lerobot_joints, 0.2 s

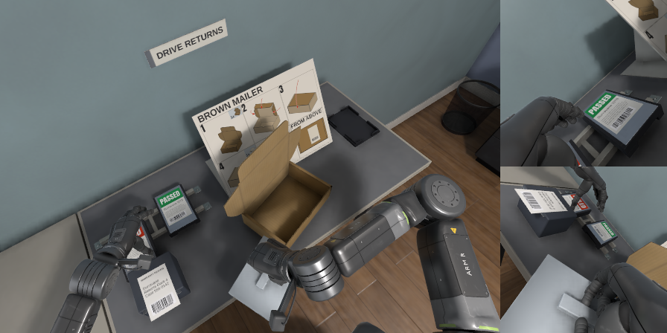R joints 103 23 -77 129 67 -86 68, 366 35 931, 0 0 -100, 78 62 0, 7, tips 16 31 108, 19 60 110, 6 45 63, -10 43 56, -22 42 51. L joints 69 71 -54 106 67 -46 30, 583 316 896, 27 -22 -94, -94 14 -31, 96, tips 13 10 123, 22 -103 125, 4 -103 125, -13 -104 122, -28 -102 103. Torso joints 181. Base. Camera 192 64 1644, 56 -9 -82, -28 -96 -8
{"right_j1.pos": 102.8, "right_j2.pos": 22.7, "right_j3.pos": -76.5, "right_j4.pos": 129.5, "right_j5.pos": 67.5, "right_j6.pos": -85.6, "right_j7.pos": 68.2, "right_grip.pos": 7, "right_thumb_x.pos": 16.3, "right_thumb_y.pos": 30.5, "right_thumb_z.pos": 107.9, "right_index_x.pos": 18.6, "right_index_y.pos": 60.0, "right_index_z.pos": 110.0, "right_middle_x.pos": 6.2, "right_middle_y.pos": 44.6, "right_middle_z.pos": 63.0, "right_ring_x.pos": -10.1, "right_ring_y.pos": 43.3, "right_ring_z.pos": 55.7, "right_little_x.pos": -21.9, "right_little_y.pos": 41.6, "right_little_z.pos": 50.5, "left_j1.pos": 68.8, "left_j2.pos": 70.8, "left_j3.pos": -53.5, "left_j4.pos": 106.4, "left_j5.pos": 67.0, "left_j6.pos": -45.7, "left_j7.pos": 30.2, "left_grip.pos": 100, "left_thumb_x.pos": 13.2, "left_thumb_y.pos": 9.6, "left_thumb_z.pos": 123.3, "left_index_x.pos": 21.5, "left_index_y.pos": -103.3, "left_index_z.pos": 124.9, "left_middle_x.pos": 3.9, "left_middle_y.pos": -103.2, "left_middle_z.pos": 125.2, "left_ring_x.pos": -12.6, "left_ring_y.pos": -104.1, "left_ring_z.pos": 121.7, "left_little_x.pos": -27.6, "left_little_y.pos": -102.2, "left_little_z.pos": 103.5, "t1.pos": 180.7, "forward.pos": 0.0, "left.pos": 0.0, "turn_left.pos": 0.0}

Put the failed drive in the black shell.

{"right_j1.pos": 102.8, "right_j2.pos": 22.7, "right_j3.pos": -76.5, "right_j4.pos": 129.5, "right_j5.pos": 67.5, "right_j6.pos": -85.6, "right_j7.pos": 68.2, "right_grip.pos": 0, "right_thumb_x.pos": 18.0, "right_thumb_y.pos": 50.4, "right_thumb_z.pos": 93.2, "right_index_x.pos": 23.5, "right_index_y.pos": 34.9, "right_index_z.pos": 89.8, "right_middle_x.pos": 6.2, "right_middle_y.pos": 44.6, "right_middle_z.pos": 62.9, "right_ring_x.pos": -10.4, "right_ring_y.pos": 42.7, "right_ring_z.pos": 55.9, "right_little_x.pos": -21.3, "right_little_y.pos": 41.2, "right_little_z.pos": 51.4, "left_j1.pos": 70.5, "left_j2.pos": 71.7, "left_j3.pos": -53.3, "left_j4.pos": 101.0, "left_j5.pos": 85.9, "left_j6.pos": -46.3, "left_j7.pos": -1.4, "left_grip.pos": 100, "left_thumb_x.pos": 14.9, "left_thumb_y.pos": 12.6, "left_thumb_z.pos": 122.4, "left_index_x.pos": 21.5, "left_index_y.pos": -105.6, "left_index_z.pos": 123.8, "left_middle_x.pos": 3.9, "left_middle_y.pos": -106.3, "left_middle_z.pos": 124.7, "left_ring_x.pos": -12.6, "left_ring_y.pos": -107.1, "left_ring_z.pos": 121.2, "left_little_x.pos": -27.6, "left_little_y.pos": -104.2, "left_little_z.pos": 102.0, "t1.pos": 180.7, "forward.pos": 0.0, "left.pos": 0.0, "turn_left.pos": 0.0}
